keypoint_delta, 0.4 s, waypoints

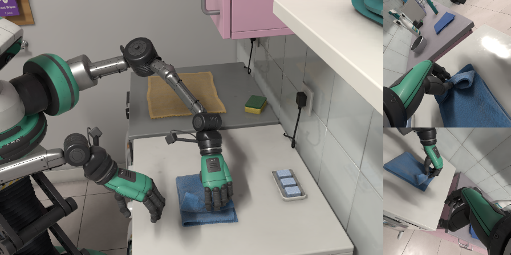R -149 641 678, 1 100 0, 100 -1 7, 44, tips 15 17 124, 21 76 125, 4 76 126, -13 77 122, -28 79 109. L 16 743 805, 1 100 -1, -13 1 99, 0, tips 16 -42 124, 23 -57 126, 3 -54 125, -13 -49 122, -27 -52 109. Camera 786, -3 53 85, 100 5 0

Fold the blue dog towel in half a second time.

R500500500t500499500i501500500l500500500 L500500500500500499500500499t505461477i496524489m502510495
